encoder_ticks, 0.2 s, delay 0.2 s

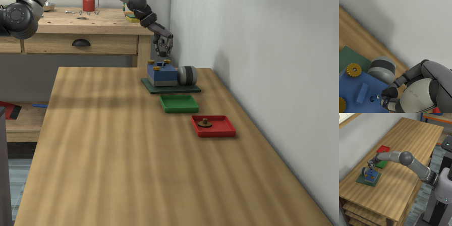R joints 149 22 -85 105 55 -20 -25, 147 -640 128, 1 -1 -100, -12 -99 1, 7, tips 13 26 104, 13 53 106, 6 38 54, -8 35 48. Torso joints 714. Base. Camera -1633 -618 549, 94 -3 -34, -1 -100 4
3739,2296,1082,3244,2676,1817,1760,7,13,26,104,13,53,106,6,38,54,-8,35,48,714,0,0,2048

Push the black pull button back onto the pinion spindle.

3738,2321,1106,3247,2684,1849,1757,0,14,43,98,16,36,100,6,38,53,-8,36,48,714,0,0,2048
